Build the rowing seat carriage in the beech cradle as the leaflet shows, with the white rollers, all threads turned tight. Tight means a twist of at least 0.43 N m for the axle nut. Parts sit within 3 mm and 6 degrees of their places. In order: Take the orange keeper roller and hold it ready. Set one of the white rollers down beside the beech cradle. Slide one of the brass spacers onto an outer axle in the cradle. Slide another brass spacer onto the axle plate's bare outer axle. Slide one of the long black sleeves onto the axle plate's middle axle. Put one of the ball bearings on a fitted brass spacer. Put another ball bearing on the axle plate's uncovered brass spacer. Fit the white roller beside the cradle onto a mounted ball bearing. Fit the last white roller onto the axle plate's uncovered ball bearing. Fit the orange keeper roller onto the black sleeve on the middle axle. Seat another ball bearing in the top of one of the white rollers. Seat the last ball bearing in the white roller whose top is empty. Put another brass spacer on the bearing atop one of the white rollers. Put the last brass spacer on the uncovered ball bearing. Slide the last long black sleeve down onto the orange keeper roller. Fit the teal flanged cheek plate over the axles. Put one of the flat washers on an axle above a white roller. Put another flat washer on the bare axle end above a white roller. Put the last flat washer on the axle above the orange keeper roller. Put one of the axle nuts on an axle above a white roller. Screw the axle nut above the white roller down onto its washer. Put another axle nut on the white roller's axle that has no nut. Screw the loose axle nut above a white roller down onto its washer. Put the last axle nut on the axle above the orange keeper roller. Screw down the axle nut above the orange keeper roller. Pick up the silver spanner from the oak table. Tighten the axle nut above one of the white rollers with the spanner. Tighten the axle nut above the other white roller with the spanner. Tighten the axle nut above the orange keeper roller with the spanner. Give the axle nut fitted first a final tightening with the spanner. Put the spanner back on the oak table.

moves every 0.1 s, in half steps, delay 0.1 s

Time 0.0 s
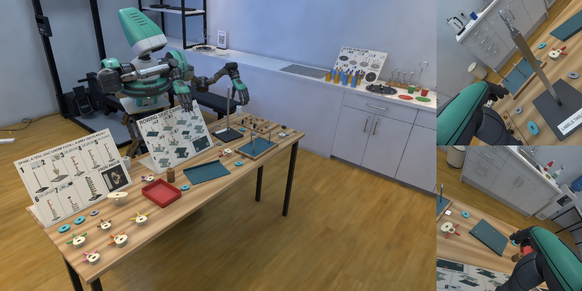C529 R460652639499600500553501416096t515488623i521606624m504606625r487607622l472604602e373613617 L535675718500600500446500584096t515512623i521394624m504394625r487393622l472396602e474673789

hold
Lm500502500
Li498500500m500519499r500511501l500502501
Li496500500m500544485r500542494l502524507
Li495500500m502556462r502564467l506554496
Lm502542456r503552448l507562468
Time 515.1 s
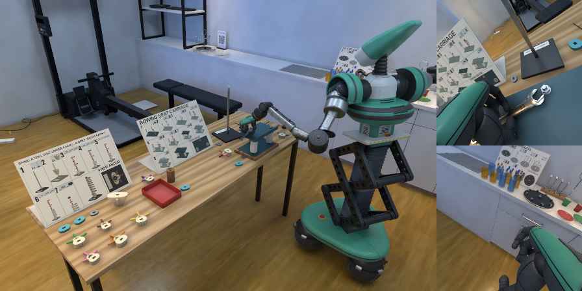C529 R758687786471594518553500585034t516513610i515580610m506544574r490540566l479539560e822624701 L545696647500600499589500454003t518467606i518442608m507455563r490457556l478459551e623670576

L500456494500500498500
L500478492494500496500
L500502492490502496500
L500522494492502496500
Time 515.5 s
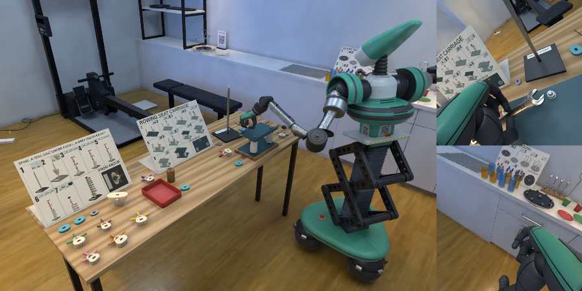C529 R758687786471594518553500585034t516513610i515580610m506544574r490540566l479539560e822624701 L545689646501600497589498454003t518467606i518442608m507455563r490457556l478459551e620668576

L500530496496500498500
L500522498
hold
hold
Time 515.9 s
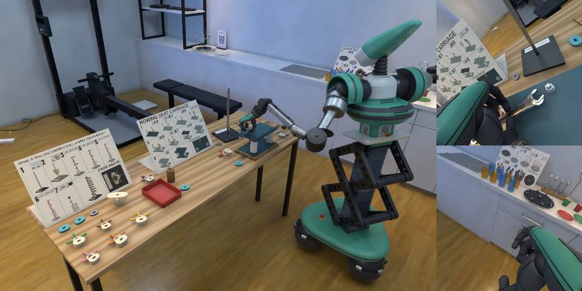C529 R757687786471594518553500585034t516513610i515580610m506544574r490540566l479539560e822624701 L545694645502600494588495453003t518467606i518442608m507455563r490457556l478459551e621668576

hold
L496506508498506496500
L493514516496512492500
L493518514498510494500
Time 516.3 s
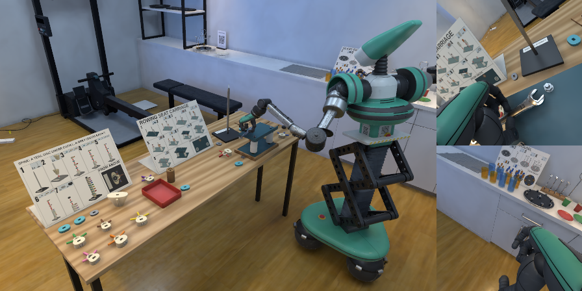C529 R758687786471594518553500585034t516513610i515580610m506544574r490540566l479539560e822624701 L545695646504600493587493451003t518467606i518442608m507455563r490457556l478459551e620668576

L496516506
L500510500
L502502498500500500500
hold
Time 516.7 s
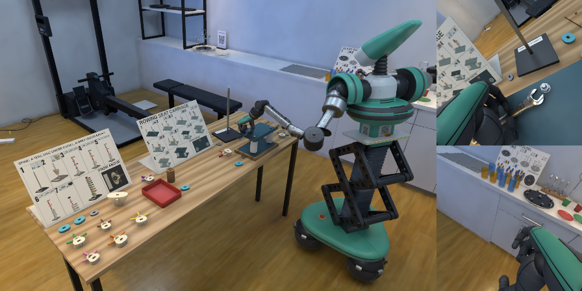C529 R758687786471594518553500585034t516513610i515580610m506544574r490540566l479539560e822624701 L544698647505600492585491448003t518467606i518442608m507455563r490457556l478459551e619667577

hold
L498494502498500502500
L498488504
L500490508
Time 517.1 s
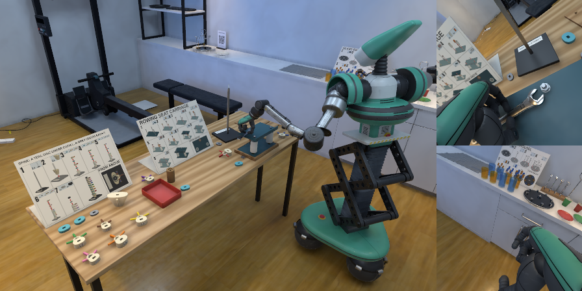C529 R758687786471594518553500585034t516513610i515580610m506544574r490540566l479539560e822624701 L544697647505600491585492448003t518467606i518442608m507455563r490457556l478459551e618667577

L502494510498500500500
L502498510
L502498510e494492498
L504500508
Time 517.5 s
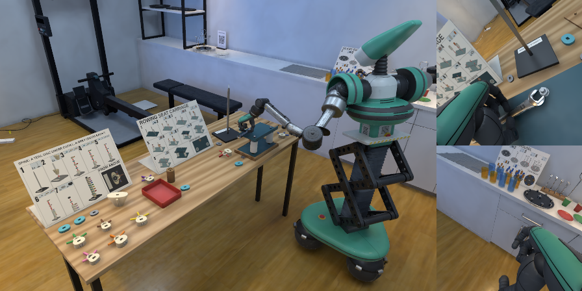C529 R758687786471594518553500585034t516513610i515580610m506544574r490540566l479539560e822624701 L545696649505599490585491448003t517466606i518442608m507455563r490457556l478459551e616666578

L506500508
hold
hold
Lt499494497i501507496
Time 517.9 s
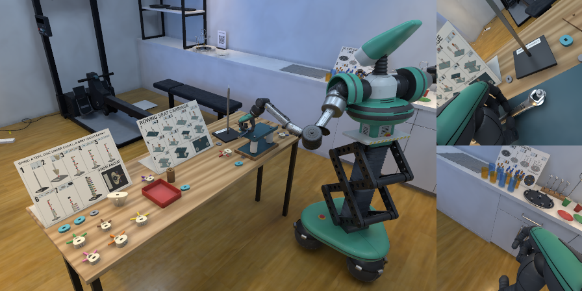C529 R758687786471594518553500585034t516513610i515580610m506544574r490540566l479539560e822624701 L545697650505599490585491448003t517467607i518442608m507455563r490457556l478459551e616666578

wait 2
L502498504500502500500
L504500508
L506502510
L504502508t500495498i501505497
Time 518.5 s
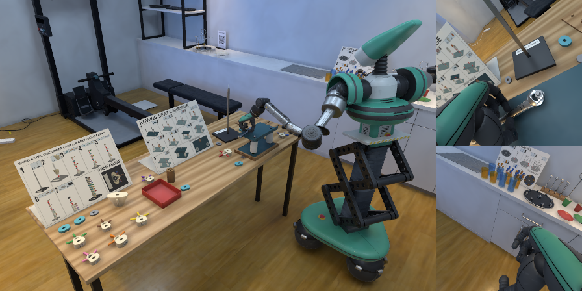C529 R757687786471594518553500585034t516513610i515580610m506544574r490540566l479539560e822624701 L546697651505599490585491448003t516467607i518442608m507455563r490457556l478459551e616666578

L502502508t501498499i500502499
L502500506t501500500i500499500
Lt502501500i500498500
Lt501503500i500497500
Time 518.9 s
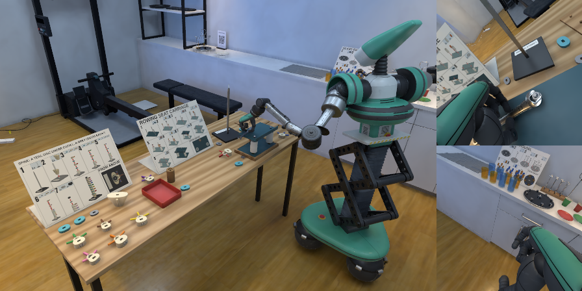C529 R758687786471594518553500585034t516513610i515580610m506544574r490540566l479539560e822624701 L546697652505599490585491448003t516467607i518442608m507455563r490457556l478459551e616666579

Lt500505500i499493500m500501505r500501502l501502502
Lt500503500i499495500m500501506r500502506l500502505
Lm500500506r500502504l501502505
L498500496502500500500m500500506r500503504l500501503
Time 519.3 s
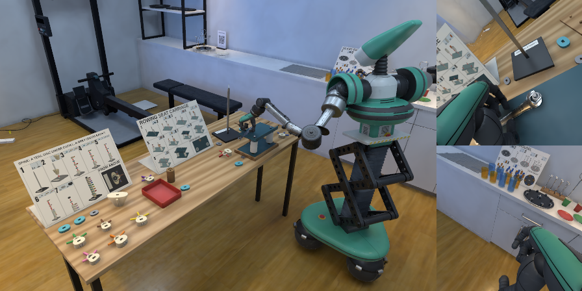C529 R758687786471594518553500585034t516513610i515580610m506544574r490540566l479539560e822624701 L546697652505599490585491448010t517471607i517436608m507456568r490459560l478461555e616666579

L491504484506498502500m500501505r500502503l500500502
L485506471510498506500m500501504r500501503l500500502
L483508465512498508500r500500502
L483508465512498508500r500500502l501500502
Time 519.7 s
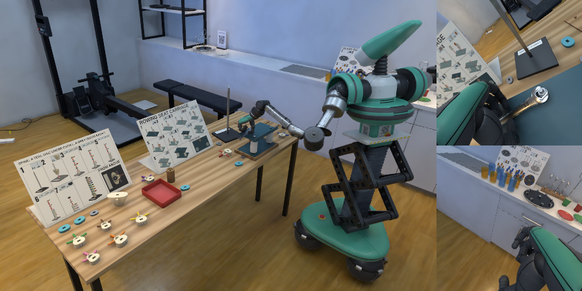C529 R758687786471594518553500585034t516513610i515580610m506544574r490540566l479539560e822624701 L544698648502600496585497448009t517471607i517436608m507457573r490461564l478461557e621668577

L487506478508498504500r500500502
Ll500500502
Lr500499501l500500501
L500502498i500499500r500499501
L500502498500502500500t501500499
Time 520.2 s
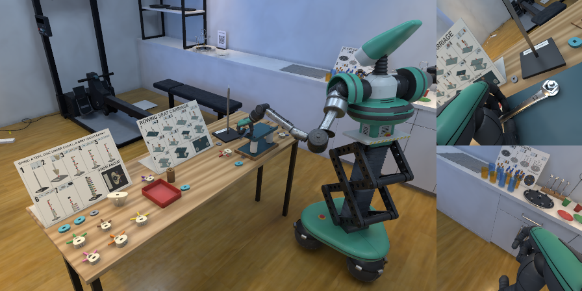C529 R758687786471594518553500585034t516513610i515580610m506544574r490540566l479539560e822624701 L542699645500600500586500449009t517471607i518436608m507457574r490461566l478461559e623670576

L496502502500506500500
L490500504500510500500
L488500506500514500500
L488500506500514500500i500498501
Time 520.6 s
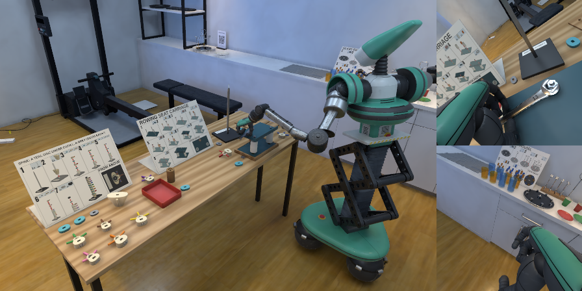C529 R758687786471594518553500585034t516513610i515580610m506544574r490540566l479539560e822624701 L541699645500600500583500445009t518471606i518436607m507457574r490460566l479461559e622669576

L490500506500514500500
L490500508500514500500i499498501
L490500508500514500500i499499501
L498500500500500500500t499499500
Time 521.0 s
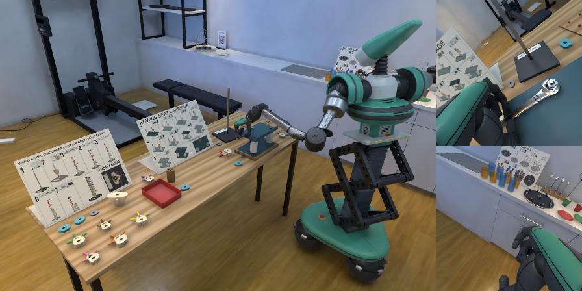C529 R758687785471594518553500585034t516513610i515580610m506544574r490540566l479539560e822624701 L539699647500600500577500436011t518472606i518435607m507457574r490460566l479461559e619668577

L502502498500498500500
L502502498
hold
hold
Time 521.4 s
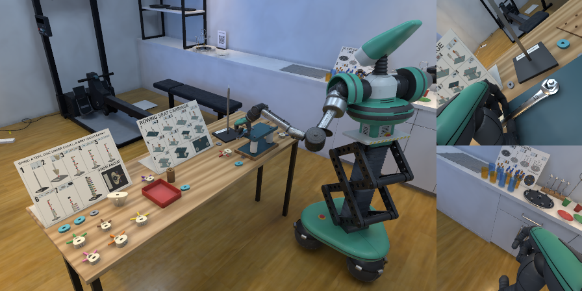C529 R758687786471594518553500585034t516513610i515580610m506544574r490540566l479539560e822624701 L539699647500600500577500436010t518471607i517435608m507457574r490460566l479461559e620668577

Li500500501
hold
L496502504500506500500t499498500i500501501
L490502508500512500500
L486502512500516500500
L486502512500516500500t500497499
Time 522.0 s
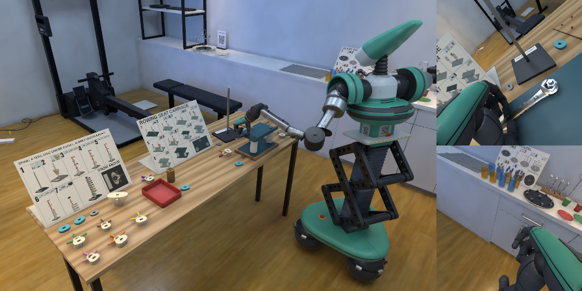C529 R758687785471594518553500585034t516513610i515580610m506544574r490540566l479539560e822624701 L538699648500600500572500431011t517472607i518436608m507457574r490460566l479461559e618667578

L488502510500512500500
Li500499500
Lt500496498
L498502502
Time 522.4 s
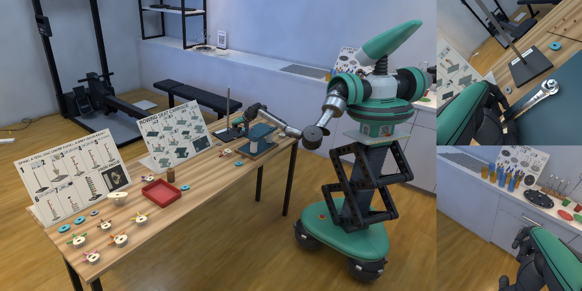C529 R758687785471594518553500585034t516513610i515580610m506544574r490540566l479539560e822624701 L537699649500600500568500427011t518472607i518435608m507457574r490460566l479461559e616666578

Lt499495498
hold
Li499499500
L496502506500502498500t500495498
L492502508500504498500
L492500510t500494498
L494500508500502500500
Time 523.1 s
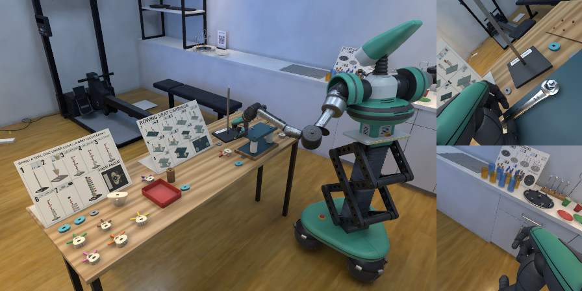C529 R758687785471594518553500585034t516513610i515580610m506544574r490540566l479539560e822624701 L536699649501600500567500426011t517472607i517435608m507457574r490460566l479461559e616666579

Lt500494497i500501499
hold
Li500501500
Lt501493497
hold
L500498500500494500500
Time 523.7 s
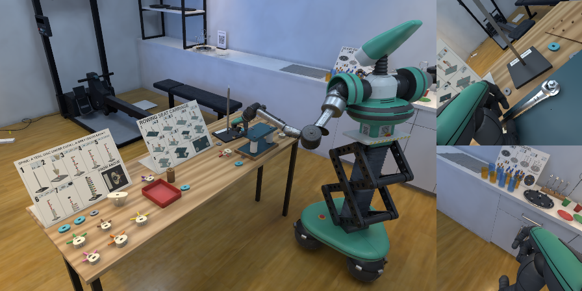C529 R758687785471594518553500585034t516513610i515580610m506544574r490540566l479539560e822624701 L536699649501600500567499426010t517471606i517435608m507457574r490460566l479461559e615666579

L506496494500486502500
L512496492500478502500t501494498
L516498489500476502500
L514500490500482500500
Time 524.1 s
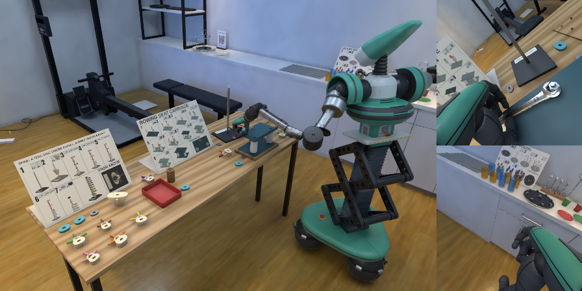C529 R758687786471594518553500585034t516513610i515580610m506544574r490540566l479539560e822624701 L538698648500600500576500435005t518466604i517435608m507457574r490460566l479461559e619668578

L506500494500490500500t500503502
Lt500505502
Lt500505502
hold
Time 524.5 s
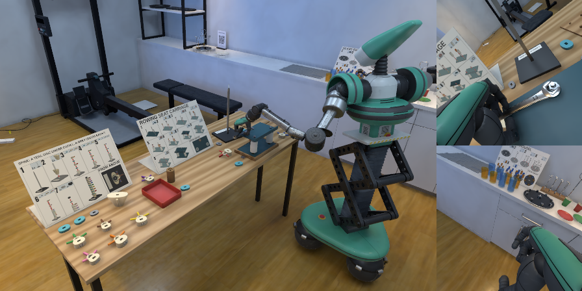C529 R758687786471594518553500585034t516513610i515580610m506544574r490540566l479539560e822624701 L539699647500600500579501439007t518469606i517435608m507457574r490460566l479461559e620668577

hold
L504498502
L510500512
L519502519500502498500
L523502525
